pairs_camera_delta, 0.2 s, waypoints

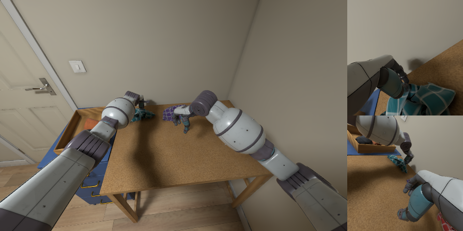R 43 62 739, 1 75 66, -57 -54 62, 56, tips 21 20 153, 30 96 155, 6 96 155. L -265 -65 1082, -3 61 79, 11 79 -61, 0, tips 23 -51 150, 30 -70 153, 6 -70 152. Base. Head -6 41. Camera 1507, 0 -75 -66

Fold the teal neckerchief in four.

R: position x=-1 y=+0 z=+0 rotation rx=-0.2 ry=-0.1 rz=-0.1 grip=+1 thumb thumb_x=+0 thumb_y=-1 thumb_z=+0 middle middle_x=+0 middle_y=+1 middle_z=+0 | L: position x=+1 y=+0 z=+0 rotation rx=+0.7 ry=-0.1 rz=+0.0 thumb thumb_x=+1 thumb_y=-17 thumb_z=-6 index index_x=-1 index_y=+15 index_z=-5 middle middle_x=+1 middle_y=+4 middle_z=-1 | base forward=+0 left=+0 turn_left=+0.0
